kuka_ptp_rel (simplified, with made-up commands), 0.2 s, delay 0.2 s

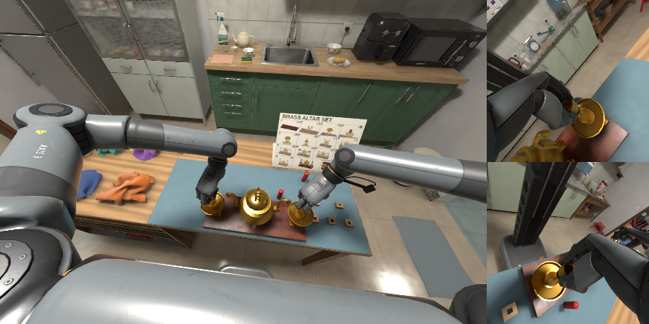R joints 60 81 -82 122 119 -59 -88, 377 -198 209, 0 0 -100, -58 81 -1, 23, tips 17 25 123, 25 64 124, 6 66 125, -13 42 57. L joints 72 56 -89 115 108 -93 -129, 384 165 209, -1 0 -100, 94 -34 -1, 23, tips 17 -28 123, 26 -69 125, 6 -66 124, -14 -42 56. Torso joints 804. Base. Camera 124 7 771, 60 7 -80, 11 -99 0

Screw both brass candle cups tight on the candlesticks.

R: PTP_REL {A1 -1.20, A2 4.58, A3 -3.44, A4 5.89, A5 -12.91, A6 11.96, A7 21.51}
R: GRIP(8.1)
L: PTP_REL {A1 2.33, A2 -0.97, A3 -4.10, A4 4.31, A5 -7.44, A6 -1.30, A7 -9.29}
L: GRIP(8.6)
